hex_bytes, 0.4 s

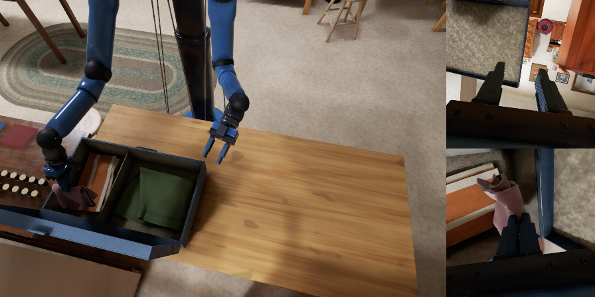R -620 966 363, -8 89 -44, -16 -45 -88, 7. L -51 841 426, -44 31 -84, 88 -1 -47, 47. Base. Camera 1170, -1 88 48, 100 1 0

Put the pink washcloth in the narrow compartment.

7FE76CA046ED80D802F4E800800800800800800813800800800
